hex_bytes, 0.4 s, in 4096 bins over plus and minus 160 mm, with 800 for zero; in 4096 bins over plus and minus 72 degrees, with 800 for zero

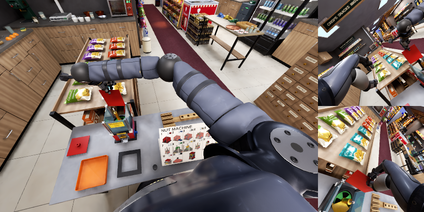R -281 421 436, 4 100 2, -2 -2 100, 0, tips 15 38 125, 24 52 126, 6 52 125, -10 43 56, -22 41 51. L -514 263 124, -1 82 57, 2 57 -82, 35, tips 15 -22 124, 24 -71 125, 7 -71 125, -10 -40 66, -22 -39 59. Base. Head -27 52. Camera 824, 0 79 61, 100 0 0

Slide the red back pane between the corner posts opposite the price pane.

80D8178067FE8007C9FFF800800800800800800800800800800800800800800800800800800800800800A48800800800800800800800800800800800800800800800800800800800800
